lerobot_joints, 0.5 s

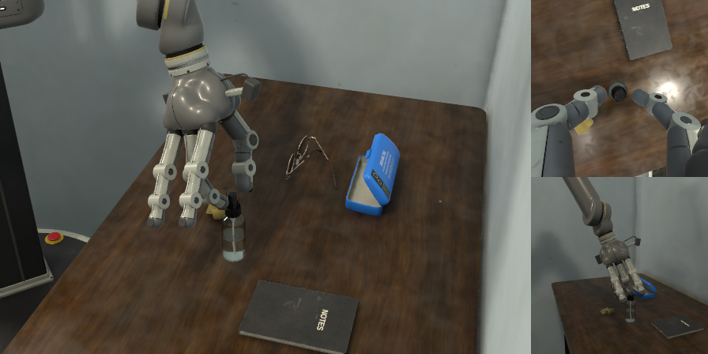R joints -55 43 -26 112 62 13 36, 584 305 856, 38 13 -92, 44 -90 6, 34, tips 0 -29 176, 30 124 157, 0 27 178, -30 125 157. Torso joints 780. Camera 1334 -64 1444, -72 41 -56, 49 87 1
{"j1.pos": -54.6, "j2.pos": 43.1, "j3.pos": -26.3, "j4.pos": 112.2, "j5.pos": 62.0, "j6.pos": 12.7, "j7.pos": 35.5, "grip.pos": 22, "thumb_x.pos": 0.0, "thumb_y.pos": -29.5, "thumb_z.pos": 175.9, "index_x.pos": 30.3, "index_y.pos": 124.5, "index_z.pos": 156.9, "middle_x.pos": 0.0, "middle_y.pos": 27.4, "middle_z.pos": 177.8, "ring_x.pos": -30.3, "ring_y.pos": 124.5, "ring_z.pos": 156.9, "t1.pos": 780.0}

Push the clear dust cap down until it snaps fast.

{"j1.pos": -51.0, "j2.pos": 44.1, "j3.pos": -21.8, "j4.pos": 111.9, "j5.pos": 65.0, "j6.pos": 9.4, "j7.pos": 33.2, "grip.pos": 22, "thumb_x.pos": 0.0, "thumb_y.pos": -29.2, "thumb_z.pos": 176.0, "index_x.pos": 30.3, "index_y.pos": 124.8, "index_z.pos": 156.6, "middle_x.pos": 0.0, "middle_y.pos": 27.9, "middle_z.pos": 177.8, "ring_x.pos": -30.3, "ring_y.pos": 124.8, "ring_z.pos": 156.6, "t1.pos": 780.0}
